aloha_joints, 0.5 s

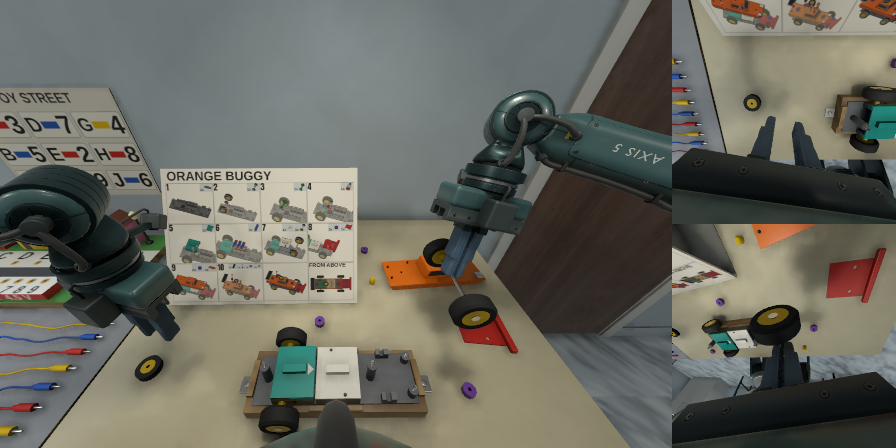R joints 103 53 -85 109 -56 99 60, 362 -180 190, -29 22 -93, -1 -97 -23, 4. L joints 132 71 -120 137 -74 88 50, 300 259 128, 0 -1 -100, -22 -98 1, 25. Torso joints 276. Base. Head 0 35. Camera 117 0 442, 82 0 -57, 0 -100 0
[2.309, 1.245, -2.098, 2.396, -1.288, 1.528, 0.866, 0.23, 1.789, 0.916, -1.477, 1.896, -0.982, 1.731, 1.052, 0.03, 0.276, 0.000, 0.000, 0.000, 0.001, 0.610]

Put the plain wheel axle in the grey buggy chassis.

[2.309, 1.243, -2.097, 2.397, -1.287, 1.528, 0.867, 0.23, 1.664, 0.770, -1.564, 2.155, -1.129, 1.422, 1.325, 0.00, 0.276, 0.000, 0.000, 0.000, 0.004, 0.610]
